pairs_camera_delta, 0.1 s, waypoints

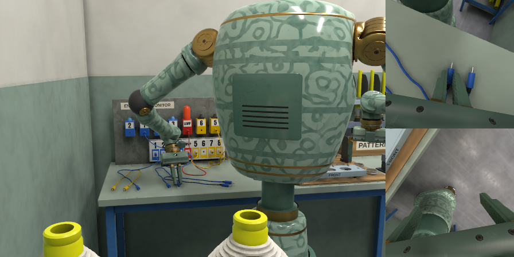R 638 117 1287, 1 99 17, 89 6 -45, 110. L -62 217 1445, 16 93 -33, -95 6 -30, 11. Base. Camera 470, -1 -99 -17

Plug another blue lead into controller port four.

R: position x=+0 y=+1 z=+0 | L: position x=-1 y=-31 z=+4 rotation rx=+0.1 ry=+0.1 rz=+0.2 grip=-11 | base forward=+0 left=+0 turn_left=+0.0
